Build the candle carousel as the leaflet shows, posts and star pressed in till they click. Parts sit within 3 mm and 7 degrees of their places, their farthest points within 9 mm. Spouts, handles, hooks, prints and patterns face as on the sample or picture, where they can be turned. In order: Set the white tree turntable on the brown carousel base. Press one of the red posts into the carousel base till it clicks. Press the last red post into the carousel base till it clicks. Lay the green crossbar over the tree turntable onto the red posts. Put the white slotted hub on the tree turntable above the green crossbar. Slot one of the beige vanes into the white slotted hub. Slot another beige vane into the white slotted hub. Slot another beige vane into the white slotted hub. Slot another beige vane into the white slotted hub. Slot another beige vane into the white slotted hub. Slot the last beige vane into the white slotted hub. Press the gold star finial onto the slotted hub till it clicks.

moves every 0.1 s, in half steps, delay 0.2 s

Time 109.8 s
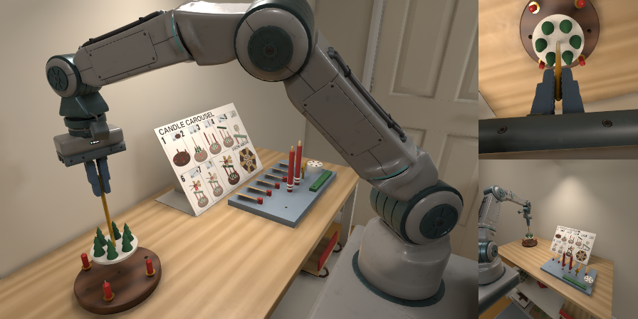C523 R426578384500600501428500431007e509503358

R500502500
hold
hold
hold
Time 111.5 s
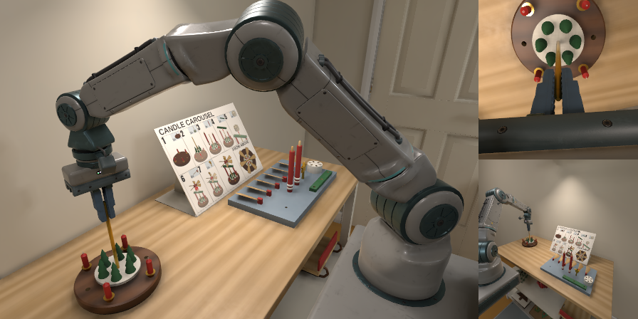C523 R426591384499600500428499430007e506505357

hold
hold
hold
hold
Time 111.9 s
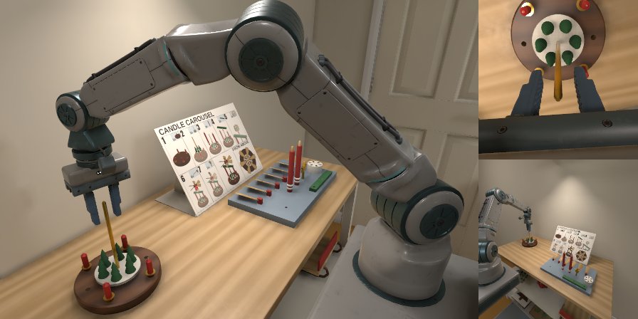C523 R426592384499600500428499430034e506505357

hold
R502482499
R503460501500500500503
R512426505
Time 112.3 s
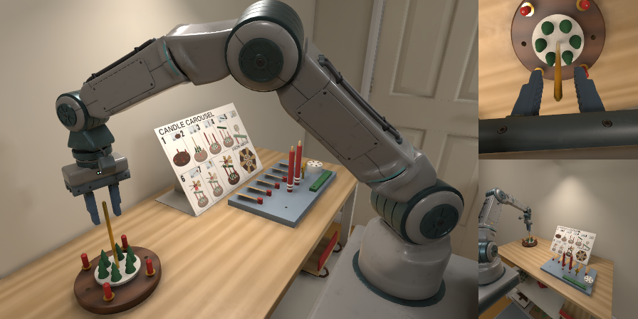C523 R426591384499600500428500430034e506505357

R525402512
R547404520
R572428531
R594464546
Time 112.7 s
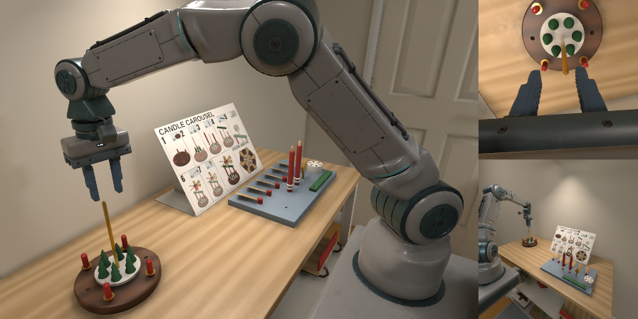C523 R431573386499600500428499430037e514498359

R608492559
R613510568
R609514574
R607514583
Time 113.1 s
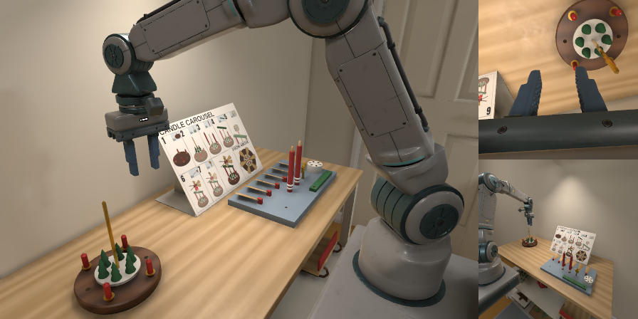C523 R452570397499600500428499430037e530487363

R603512587
R601512588e541484521
R598512590
R598514590
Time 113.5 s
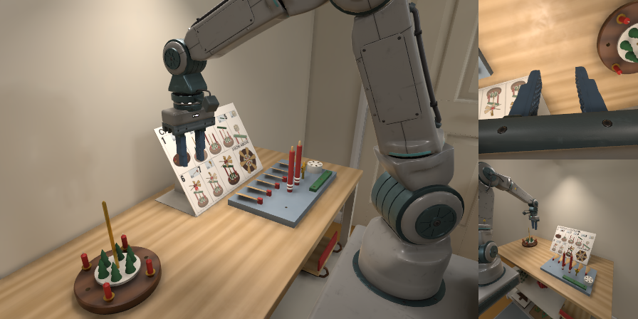C523 R474572415499600500428499430037e542482368

R597514593
R597514593
R597512593
R597512593499500498500
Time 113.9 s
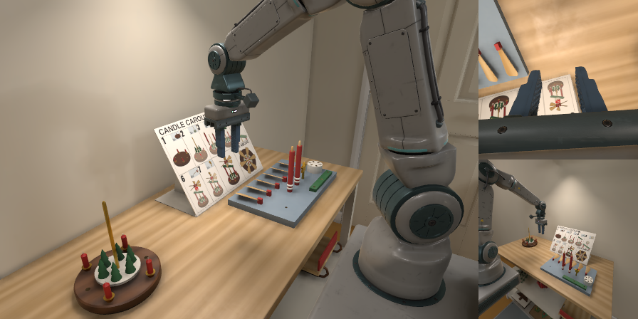C523 R494575434499600500428499430037e547481373

R597512593
R596514591
R596514591502500499500e482514542
R597512593
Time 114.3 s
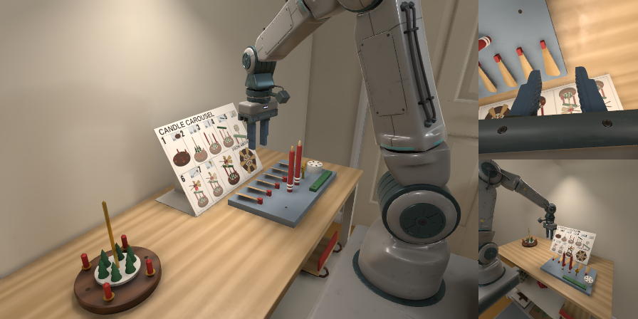C523 R514578453499600499428499430037e547482381

R593514590
R587516583
R575518570
R547520545
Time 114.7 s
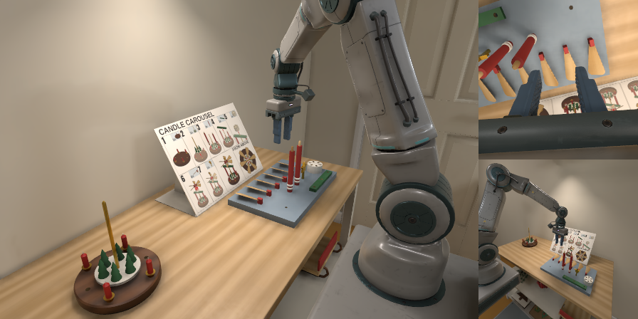C523 R532581470499600500428499430037e544485389

R523520521
R506512506
R500506500
hold
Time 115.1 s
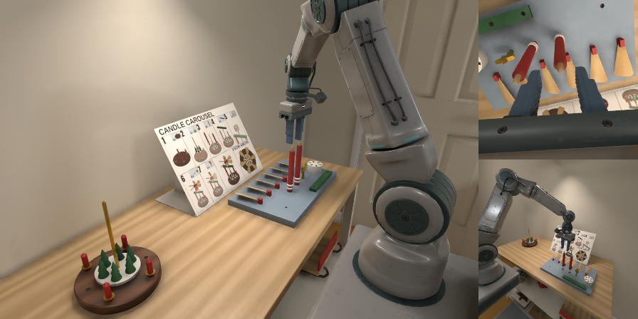C523 R541585478499600500428499430037e543489399

R500502500
hold
R500500500
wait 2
R497518499
R495534498
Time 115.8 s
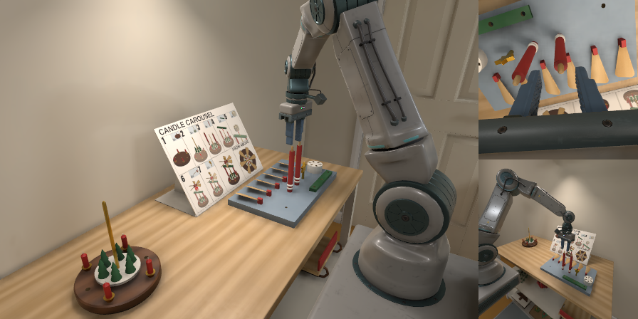C523 R540585478499600500428499430037e543489399

R495538498499498498500
R497528499
R500516500500500500500
hold
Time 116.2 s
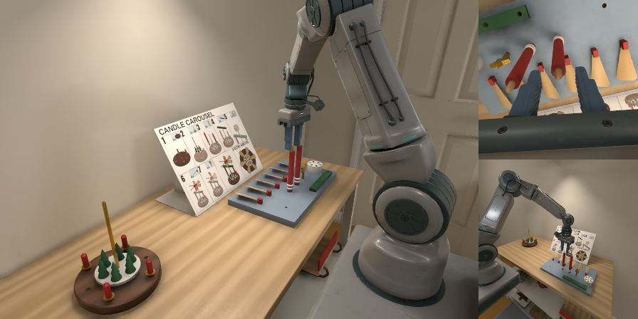C523 R539591478500600500429500430037e541490401

hold
R500500500500500500463
hold
hold
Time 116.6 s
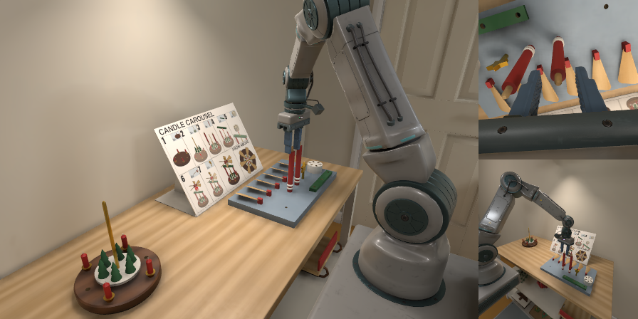C523 R540593478500600500429500430037e540491402

hold
hold
hold
R500484500
R496468497
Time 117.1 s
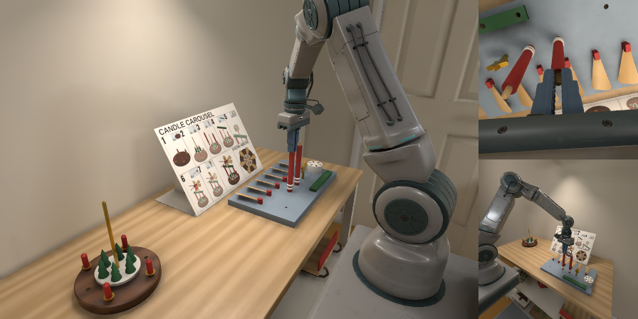C523 R540593478500600500429500430007e540491402

R483460482
R465462462
R441466434e509474438
R423470414e512474427
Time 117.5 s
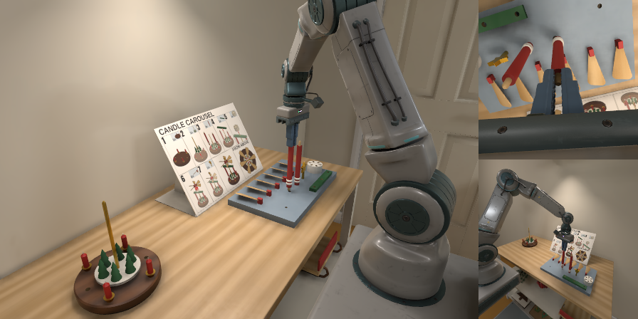C523 R536586474500600500429500430007e543488396

R412474402e520474428
R409476402
R409476402
R409476402
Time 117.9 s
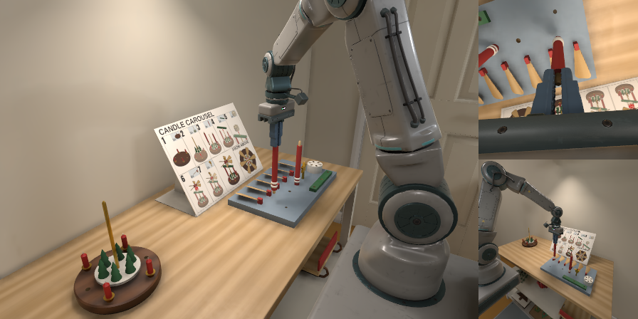C523 R521580458500600500429500430007e545483385

R409476402
R410476403
R409476402
R409474402
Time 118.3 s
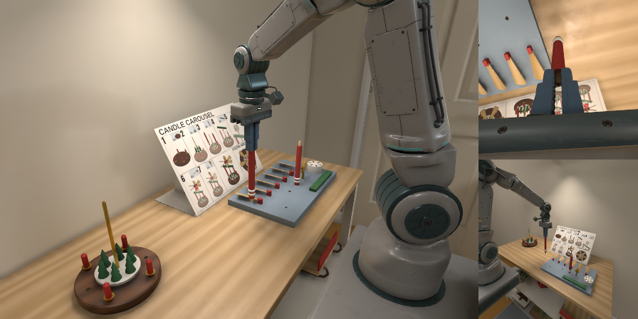C523 R500575435500600500429500430007e551480373

R409474402
R409476402
R409476402
R409476402
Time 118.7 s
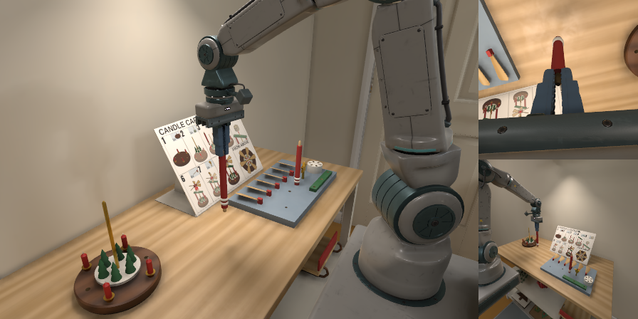C523 R481569414500600500429500430007e549480368

R407476405e456514470
R404478409e447518465
R399476412
R396476415
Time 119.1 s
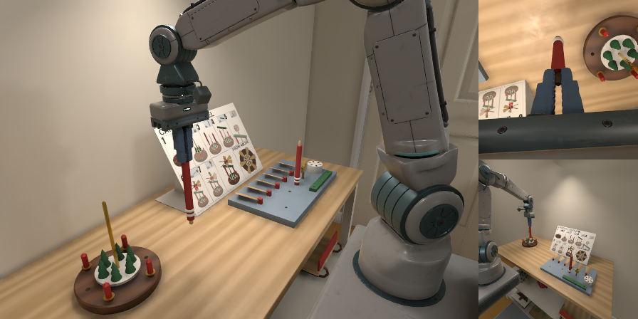C523 R462564394500600500429500430007e540483363

R391476426
R384478438
R378488453
R379504466
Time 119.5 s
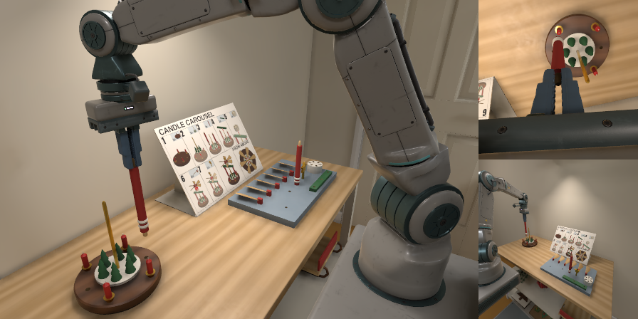C523 R439559378501600500429500430007e523491357

R393538476
R416574485
R448598492
R473602497
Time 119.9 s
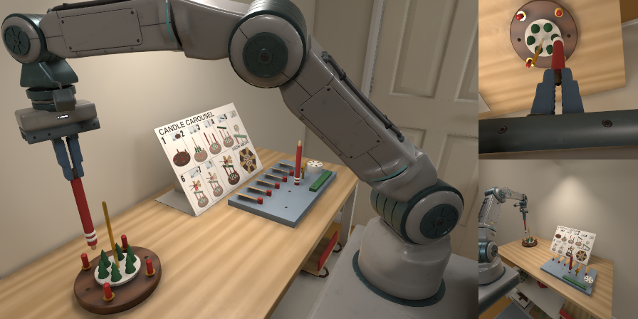C523 R417566372501600500429500430007e503508357

R490578499
R498548501501500502500
R501522502
R501508502
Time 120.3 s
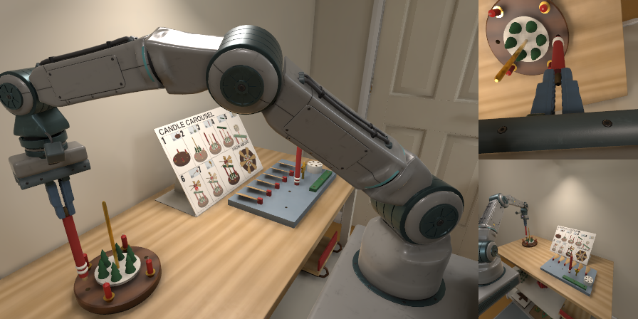C523 R413583371500600500429500430007e499513356

hold
hold
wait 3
R503512501e500502491
R503524501
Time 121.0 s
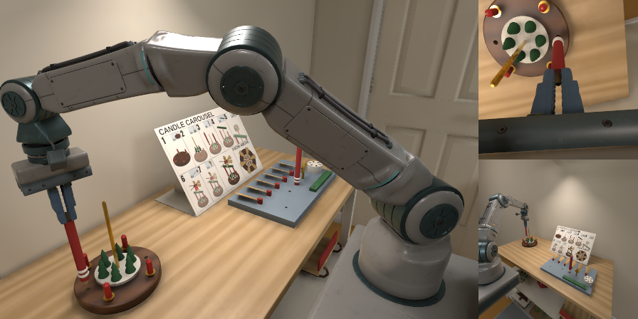C523 R413584372500600500429500430007e499513356

R502526499
R500520500
R500520500501500502500
R502522499
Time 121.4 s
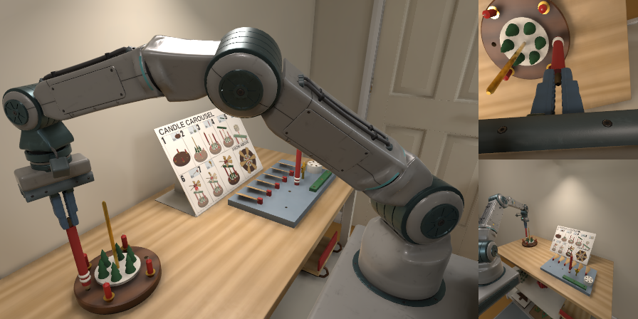C523 R413588372500600500429500430007e498514355

R500514500
R501506502
hold
hold
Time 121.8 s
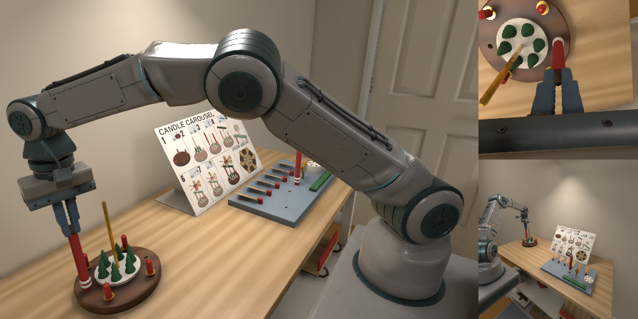C523 R413591371499600500429500430007e498514355

R500510500
R500518500
R500528500
R502534499
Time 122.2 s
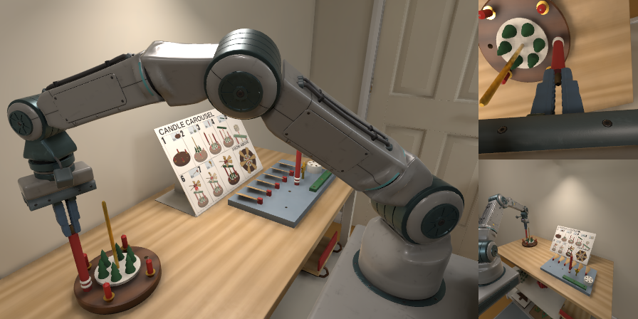C523 R413591372499600500429499430007e498514355

R502542499
R502550499
hold
R502552499
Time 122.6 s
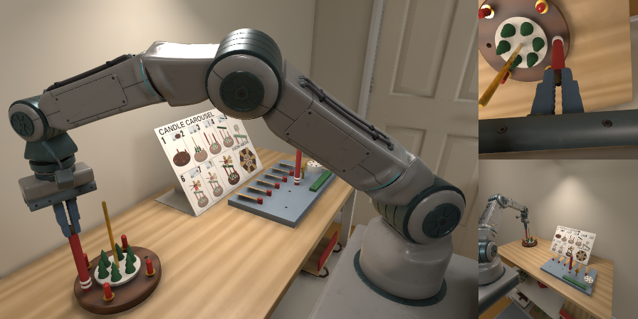C523 R413592372498600500429499430007e498514355

hold
hold
R502538499
R502526499
R502514499
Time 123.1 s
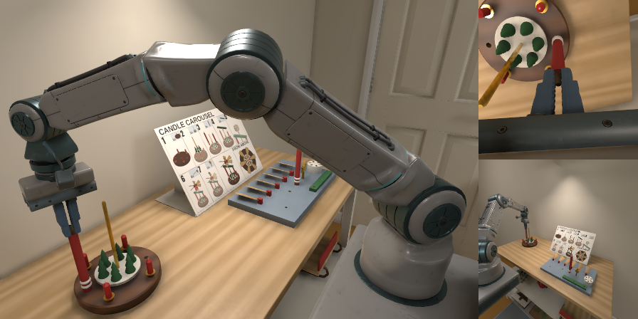C523 R413592372498600501429499430007e498515355

R502502499498500496523
R502500499
hold
hold
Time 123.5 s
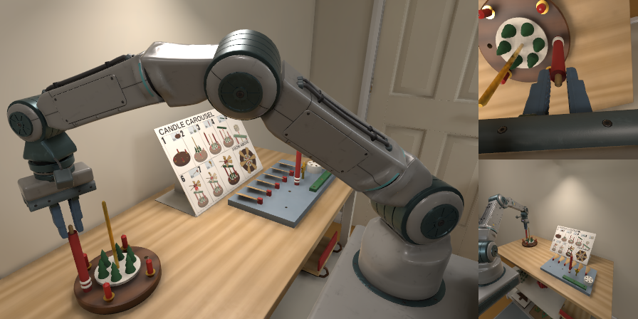C523 R413592372499600500429500430030e498515355

hold
hold
R501484502
R506464506500500500506
R522438520
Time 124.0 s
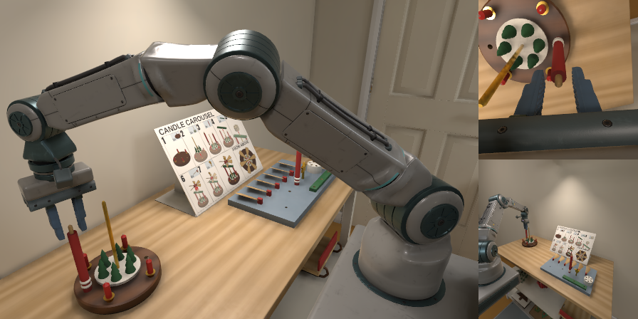C523 R413591372500600500429500430030e498514355

R543426536
R567434559
R585456576
R595480585
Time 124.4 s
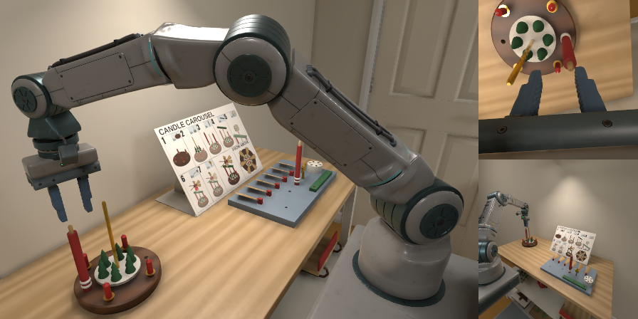C523 R419579377499600500429499430036e506505358

R598494587e563448520
R598500587
R597502586
R598502587
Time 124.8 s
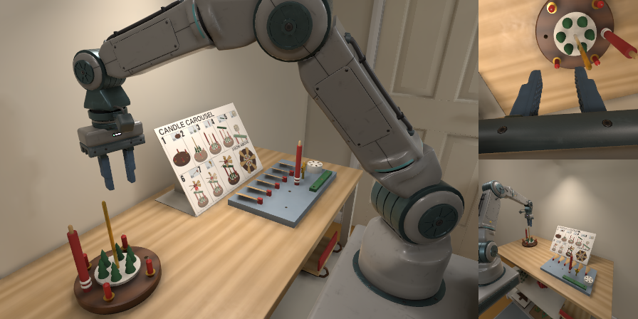C523 R439575394499600500429499430036e520493363

R598502587
R598502587
R598504587
R598504587
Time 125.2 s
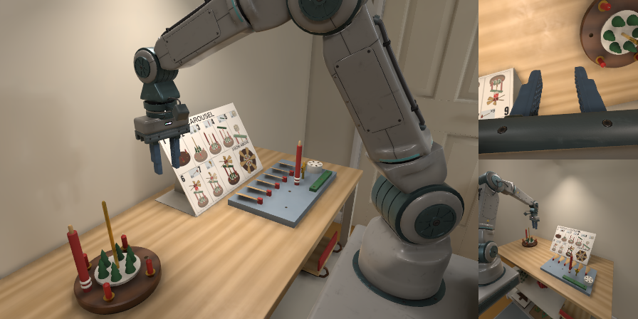C523 R457575410499600500429499430036e529488368

R597502586
R597502586
R598502587
R600504586
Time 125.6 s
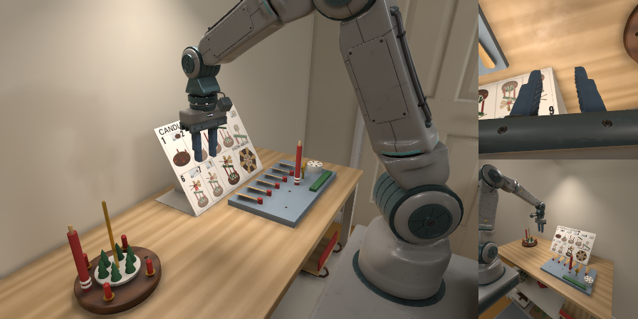C523 R478576428499600500429499430036e538484374

R597502586e511500524
R597502586
R597504586
R598504587
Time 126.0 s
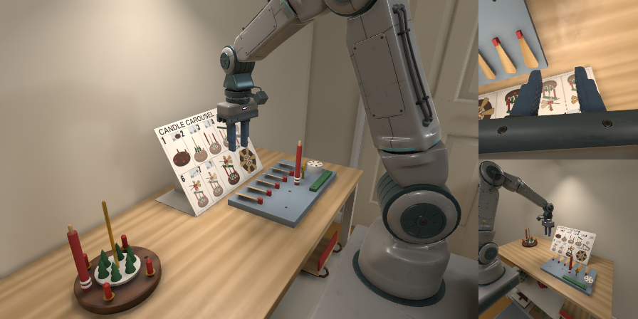C523 R501577449499600500429499430036e543483381

R598504587
R597502586
R599502585
R598502587501500497500
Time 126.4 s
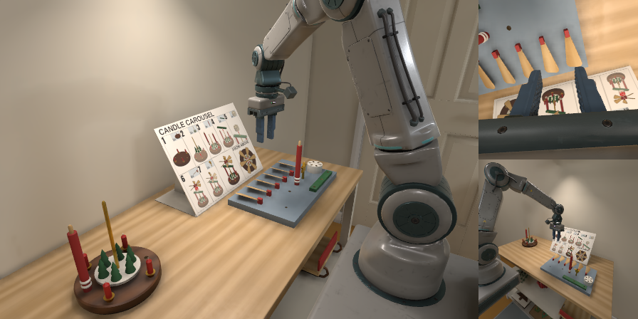C523 R521577467499600500429499430036e544485390

R596506584
R583516573
R566528557e498528554
R537532534e493522538
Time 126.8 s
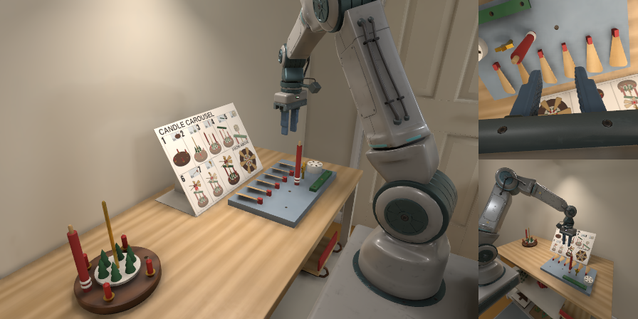C523 R541578484500600500429500430036e545490404

R514530513e493514520
R503518501
R500508500
R498502501
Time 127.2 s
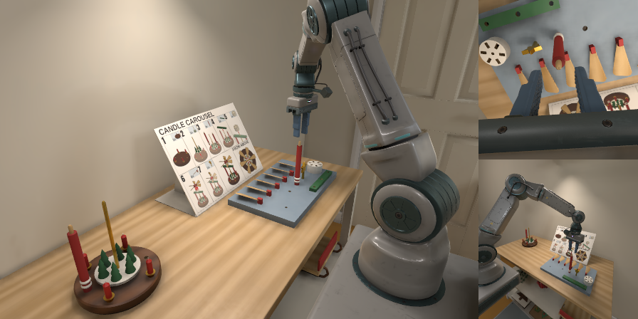C523 R548584490500600500429500430036e543493409

hold
hold
hold
R499518498
